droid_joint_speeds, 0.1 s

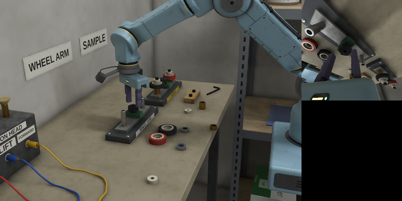R joints -33 42 -30 83 3 71 101, 622 150 937, 1 0 -100, 84 -54 1, 42. Torso joints 468. Camera 190 1119 1337, 33 -87 -36, -94 -34 -3

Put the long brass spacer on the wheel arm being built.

[0.00, -0.13, -0.03, 0.17, -0.02, -0.05, -0.04, 0.41, 0.000]
